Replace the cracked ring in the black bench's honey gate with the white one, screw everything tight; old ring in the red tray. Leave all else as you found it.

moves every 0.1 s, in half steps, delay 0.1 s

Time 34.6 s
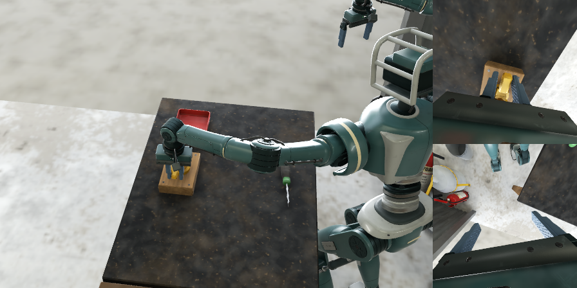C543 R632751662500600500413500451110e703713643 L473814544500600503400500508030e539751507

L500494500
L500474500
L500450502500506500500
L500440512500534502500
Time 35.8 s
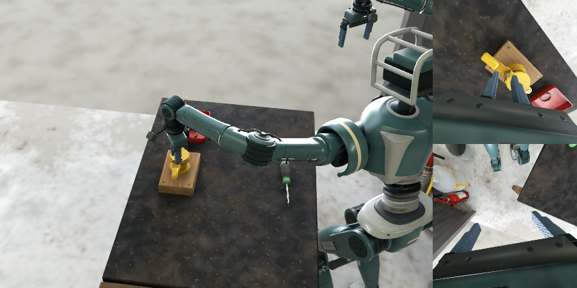C543 R632751662500600500413500451110e703713643 L473804557500600500468500595027e535751514

L499538506500518502473
L500524500
hold
hold
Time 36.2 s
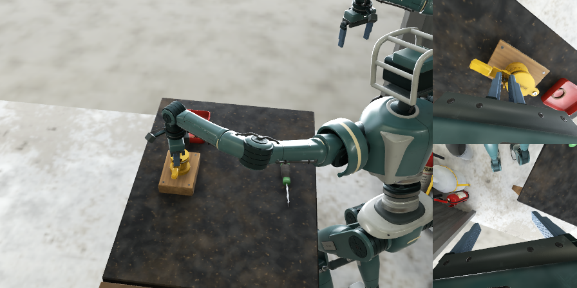C543 R632751662500600500413500451110e703713643 L473810558500600500482500598014e534754514

hold
hold
L500502500500524500500
L500502500500550500500
L500502500500578500500
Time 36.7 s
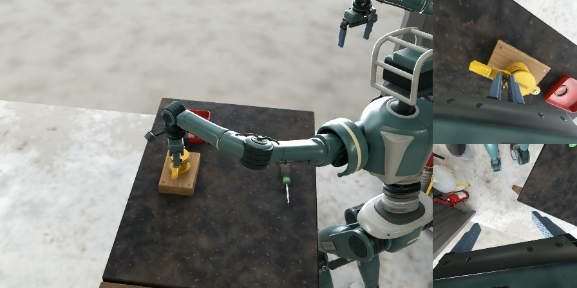C543 R632751662500600500413500451110e703713643 L473810558500600500488500599014e534754514

L500502500500596500500
L500502498500604502500
L500502498500606502500
L498502498500606502500
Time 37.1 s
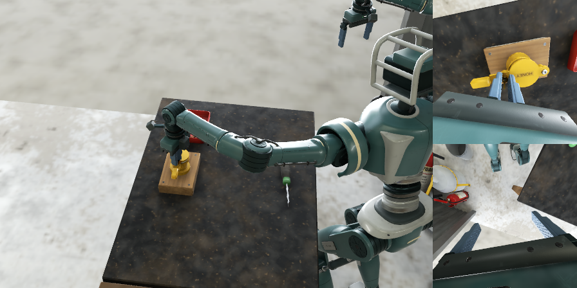C543 R632751662500600500413500451110e703713643 L473811559500600500558500582013e533756514

L498502498500606502500
L497502495500606502500
L497502495500608502500
L497502495500608502500
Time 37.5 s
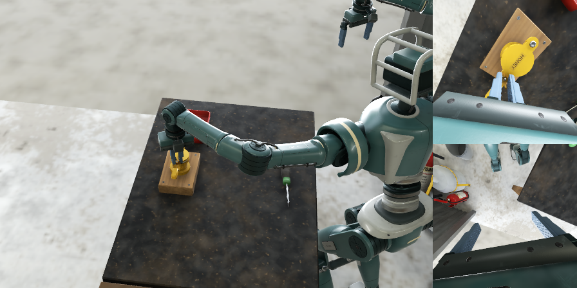C543 R632751662500600500413500451110e703713643 L473811559501600500598499518013e533759513

L495502495499606504500
L495502495499608504500
L494500497499608504500
L494500497499592504500
